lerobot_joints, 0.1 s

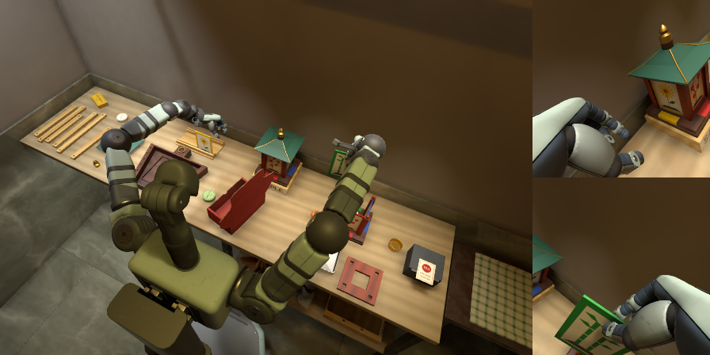R joints 163 18 1 78 -1 -46 -5, 584 -268 433, 4 25 -97, 100 0 4, 0, tips 13 31 104, 14 43 105, 5 37 59, -8 34 53. L joints 126 46 44 73 22 -37 -49, 627 259 252, -5 -42 -91, -94 33 -10, 10, tips 12 -23 104, 13 -56 105, 6 -36 62, -8 -34 55. Torso joints 729. Base. Camera -170 -311 1204, 56 25 -79, 44 -90 3
{"right_j1.pos": 162.6, "right_j2.pos": 18.1, "right_j3.pos": 1.1, "right_j4.pos": 78.2, "right_j5.pos": -1.0, "right_j6.pos": -45.9, "right_j7.pos": -5.0, "right_grip.pos": 0, "right_thumb_x.pos": 12.5, "right_thumb_y.pos": 30.6, "right_thumb_z.pos": 104.5, "right_index_x.pos": 13.9, "right_index_y.pos": 43.1, "right_index_z.pos": 105.4, "right_middle_x.pos": 5.4, "right_middle_y.pos": 36.8, "right_middle_z.pos": 59.4, "right_ring_x.pos": -8.3, "right_ring_y.pos": 33.7, "right_ring_z.pos": 52.9, "left_j1.pos": 125.9, "left_j2.pos": 45.6, "left_j3.pos": 43.8, "left_j4.pos": 72.9, "left_j5.pos": 21.7, "left_j6.pos": -36.7, "left_j7.pos": -49.0, "left_grip.pos": 13, "left_thumb_x.pos": 12.4, "left_thumb_y.pos": -23.2, "left_thumb_z.pos": 104.5, "left_index_x.pos": 12.7, "left_index_y.pos": -55.6, "left_index_z.pos": 105.5, "left_middle_x.pos": 5.6, "left_middle_y.pos": -36.4, "left_middle_z.pos": 62.1, "left_ring_x.pos": -8.5, "left_ring_y.pos": -33.7, "left_ring_z.pos": 55.3, "t1.pos": 729.2, "forward.pos": 0.0, "left.pos": 0.0, "turn_left.pos": 0.0}

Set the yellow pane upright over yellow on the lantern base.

{"right_j1.pos": 162.6, "right_j2.pos": 18.1, "right_j3.pos": 1.1, "right_j4.pos": 78.2, "right_j5.pos": -1.0, "right_j6.pos": -45.9, "right_j7.pos": -5.0, "right_grip.pos": 0, "right_thumb_x.pos": 12.9, "right_thumb_y.pos": 32.9, "right_thumb_z.pos": 104.1, "right_index_x.pos": 14.2, "right_index_y.pos": 40.4, "right_index_z.pos": 104.5, "right_middle_x.pos": 5.4, "right_middle_y.pos": 36.8, "right_middle_z.pos": 59.7, "right_ring_x.pos": -8.4, "right_ring_y.pos": 33.7, "right_ring_z.pos": 52.8, "left_j1.pos": 124.9, "left_j2.pos": 45.9, "left_j3.pos": 40.6, "left_j4.pos": 69.3, "left_j5.pos": 22.4, "left_j6.pos": -35.4, "left_j7.pos": -49.5, "left_grip.pos": 13, "left_thumb_x.pos": 12.5, "left_thumb_y.pos": -23.0, "left_thumb_z.pos": 104.5, "left_index_x.pos": 12.6, "left_index_y.pos": -55.1, "left_index_z.pos": 105.5, "left_middle_x.pos": 5.5, "left_middle_y.pos": -36.4, "left_middle_z.pos": 61.7, "left_ring_x.pos": -8.5, "left_ring_y.pos": -33.7, "left_ring_z.pos": 54.9, "t1.pos": 729.2, "forward.pos": 0.0, "left.pos": 0.0, "turn_left.pos": 0.0}
